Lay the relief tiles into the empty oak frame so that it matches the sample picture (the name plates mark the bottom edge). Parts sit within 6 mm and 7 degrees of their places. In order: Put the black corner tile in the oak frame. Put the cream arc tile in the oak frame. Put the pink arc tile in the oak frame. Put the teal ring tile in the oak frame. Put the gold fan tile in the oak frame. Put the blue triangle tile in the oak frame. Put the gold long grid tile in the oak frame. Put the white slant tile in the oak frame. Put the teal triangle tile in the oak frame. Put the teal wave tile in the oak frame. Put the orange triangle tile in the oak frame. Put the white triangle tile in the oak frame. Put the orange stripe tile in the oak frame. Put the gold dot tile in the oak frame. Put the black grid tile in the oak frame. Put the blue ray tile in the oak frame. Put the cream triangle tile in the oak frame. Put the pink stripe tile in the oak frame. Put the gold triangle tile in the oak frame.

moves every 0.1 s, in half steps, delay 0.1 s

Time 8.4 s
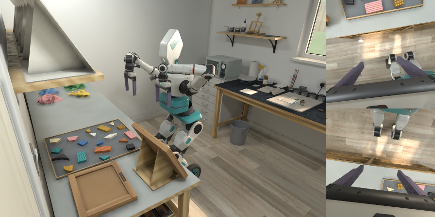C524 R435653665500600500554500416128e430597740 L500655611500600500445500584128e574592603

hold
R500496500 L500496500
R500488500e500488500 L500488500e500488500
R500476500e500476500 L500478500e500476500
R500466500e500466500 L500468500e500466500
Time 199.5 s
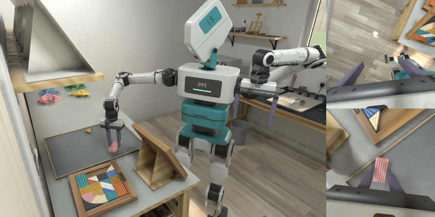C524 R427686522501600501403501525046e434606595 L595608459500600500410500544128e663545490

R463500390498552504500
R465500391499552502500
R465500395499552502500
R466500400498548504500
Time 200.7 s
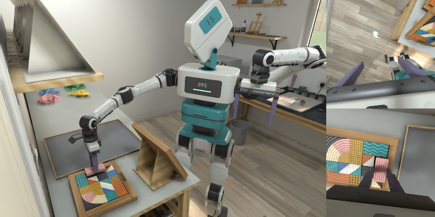C524 R412688475500600500449500586046e445612542 L595608459500600500410500544128e663545490

hold
R500508500
R501514498
R502514495
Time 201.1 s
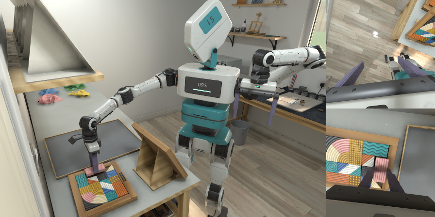C524 R412689475500600500449500586046e445613541 L595608459500600500410500544128e663545490

R503510493
R500508491
R496508494500500500510
R495504498500500500506
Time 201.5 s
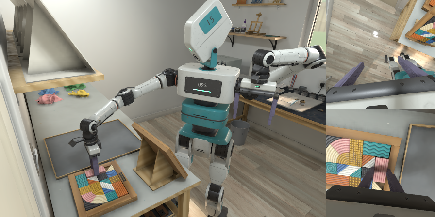C524 R413691473500600500449500586046e447613539 L595608459500600500410500544128e663545490

hold
hold
R500500500
hold
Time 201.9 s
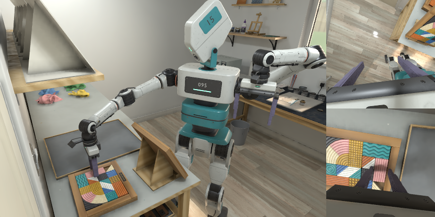C524 R412692473500600500449500586053e448613538 L595608459500600500410500544128e663545490

hold
hold
R492486523500494500492
R481472548500484500500
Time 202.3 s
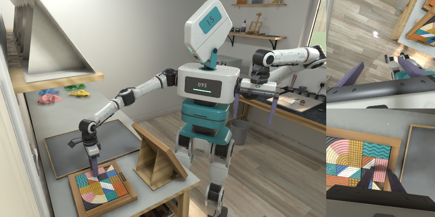C524 R412691473500600500448500586044e448613538 L595608459500600500410500544128e663545490

R469472576498474499500
R464480598500466500500
R459484609501464498500
R459484609501464498500
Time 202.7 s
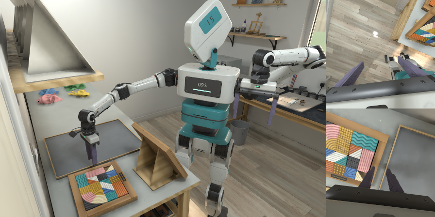C524 R405686492499600500431499573044e438611557 L595608459500600500410500544128e663545490

R457486608501462498500
R456488610501462498500
R458492610501464498500
R458496610500462500500
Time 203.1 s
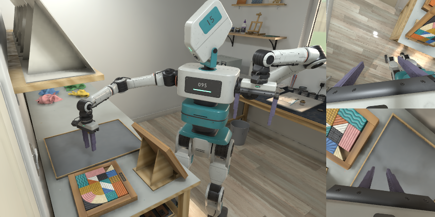C524 R395683516500600500413500550044e433608578 L595608459500600500410500544128e663545490

R458500610500462500500
R456500610501464498500
R456504610501462498500
R456508610500462500500
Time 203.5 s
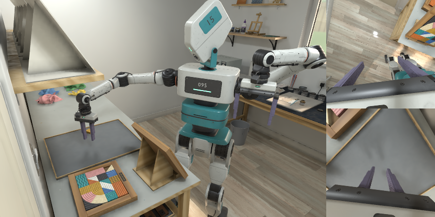C524 R385683541500600500403500523044e434604595 L595608459500600500410500544128e663545490

R458510610502462501500
R459512609502462501500
R457514608500462500500
R458516606500464500500
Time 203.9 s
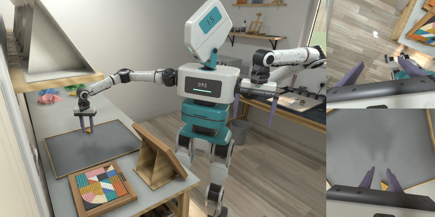C524 R375686568500600500400500490044e436600607 L595608459500600500410500544128e663545490

R463516593500468500500
R471514575500474500500
R479516552502482501500
R488518532502488501500
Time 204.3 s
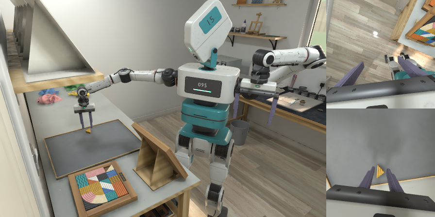C524 R368688584501600499404500472044e437600608 L595608459500600500410500544128e663545490

R493516516
R497512507501498503500
R499508502
R499502502500500500500
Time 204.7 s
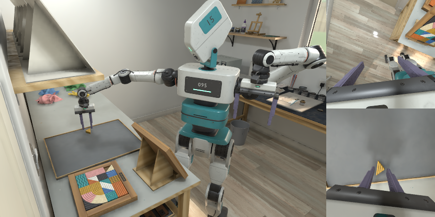C524 R367692588500600500405500468044e436601607 L595608459500600500410500544128e663545490

hold
hold
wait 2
R501514498500498500500
R501526498
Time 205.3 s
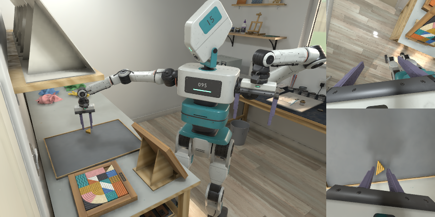C524 R367692588500600500405500468044e436602607 L595608459500600500410500544128e663545490

R499524497
R498514499
hold
hold
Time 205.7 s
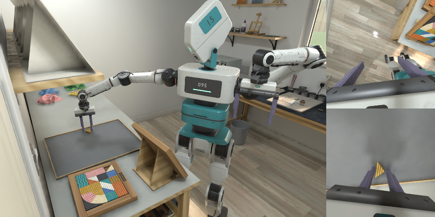C524 R367696587500600500405500467044e436604605 L595608459500600500410500544128e663545490

R500500500500500500477
hold
hold
hold
hold
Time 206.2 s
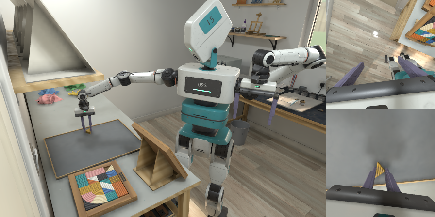C524 R367696587500600500405500467031e436604605 L595608459500600500410500544128e663545490

hold
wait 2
R500476500
R502454496
R513450481500504500500
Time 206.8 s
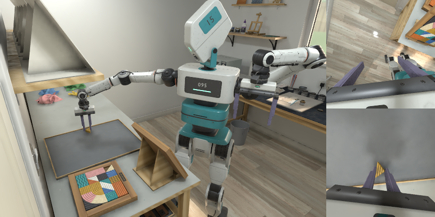C524 R367691587500600500405500467031e436602607 L595608459500600500410500544128e663545490

R525460459500508500500
R538476429500512500500
R550492411501514498500
R556500402501516498500
